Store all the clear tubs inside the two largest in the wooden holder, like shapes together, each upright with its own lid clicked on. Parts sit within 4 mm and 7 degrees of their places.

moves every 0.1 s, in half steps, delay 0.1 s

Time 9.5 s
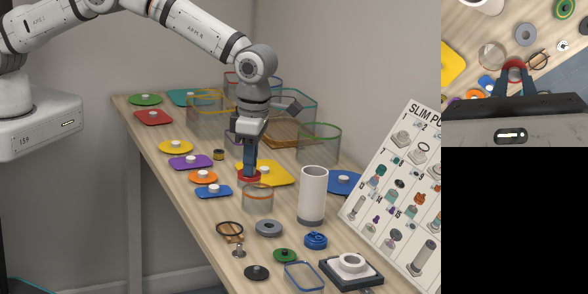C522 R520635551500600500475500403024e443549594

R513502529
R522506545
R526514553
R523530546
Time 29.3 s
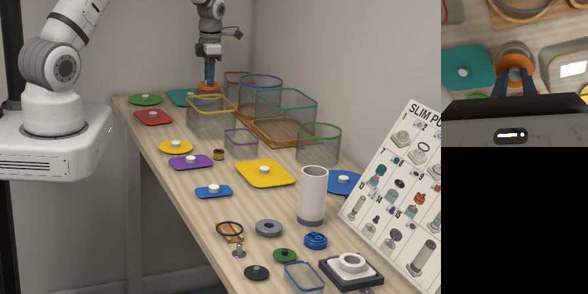C522 R497640722500600500523500403024e449526665

R500536500
R500530497
R500522497
R500510500
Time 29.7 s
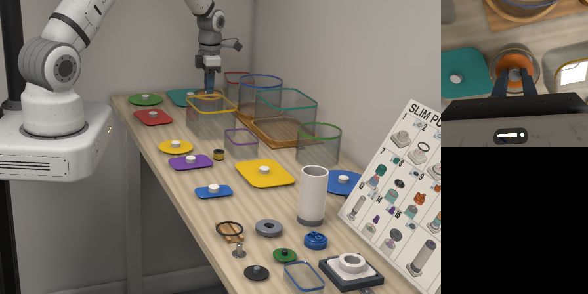C522 R497649721500600500523500403024e452530668

hold
hold
R500502500500500500511
R500500500
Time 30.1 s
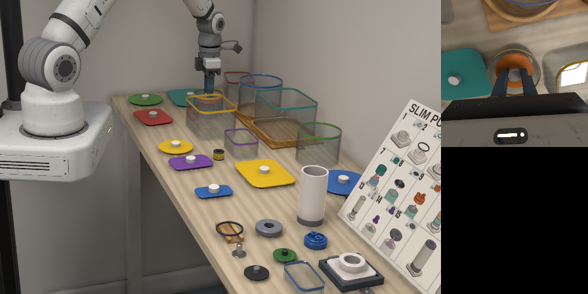C522 R497650721500600500523500403024e452530668

hold
hold
hold
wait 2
R500482500
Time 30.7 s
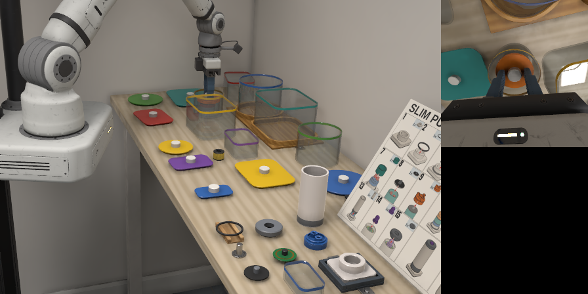C522 R497650721500600500523500403035e452530668

R498462496
R494448481
R490446463
R484462437
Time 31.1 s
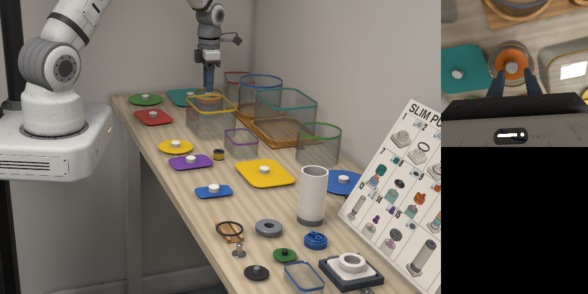C522 R496640717500600500523500403035e449524663

R477480416
R474492402
R472496398499500502509
R471496397
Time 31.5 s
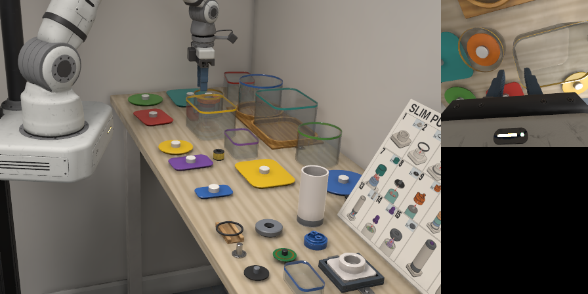C522 R491637700500600500523500403035e445516654

R471496397
R472500396
R474504397
R474512400
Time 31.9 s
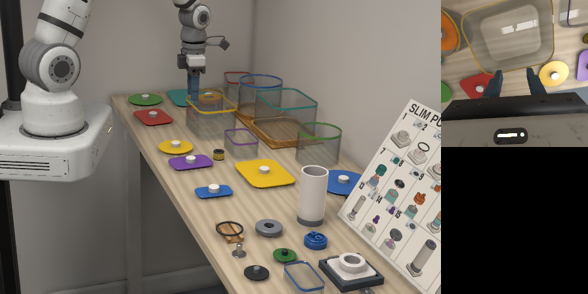C522 R485637677500600500523500403044e440508641

R473522401
R474532402
R475540408
R480552429
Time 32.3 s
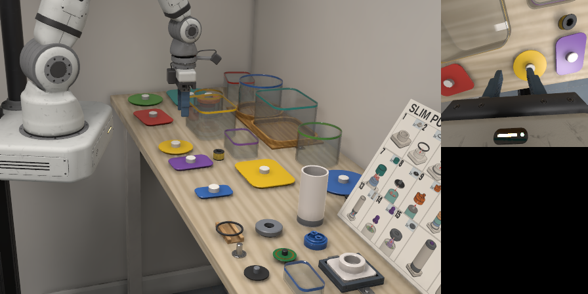C522 R479643656500600500523500403044e439504632

R486558451
R494554474
R497540490
R498522499
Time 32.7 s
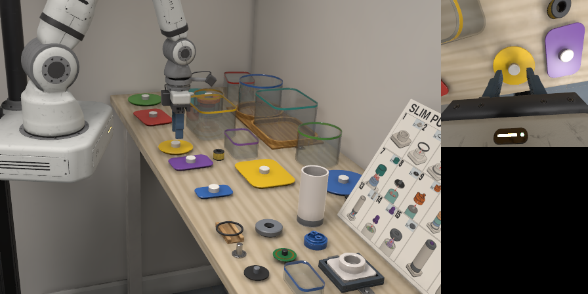C522 R476654647500600500523500403044e447508632

hold
hold
hold
R494508501
R492518501
